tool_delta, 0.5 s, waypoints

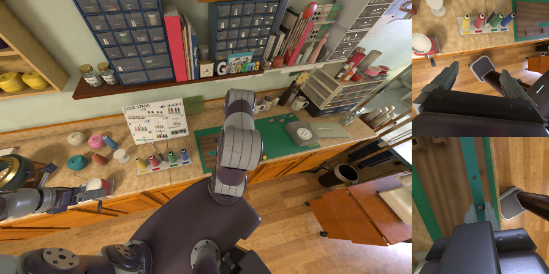R 173 766 429, 25 97 5, 22 -1 -98, 21. L -434 549 119, 25 90 36, 97 -22 -12, 94. Base. Head -38 56. Camera 934, 0 83 56, 100 0 0

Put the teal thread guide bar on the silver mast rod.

R434482454512497435479 L500500499500500500500 B500500500
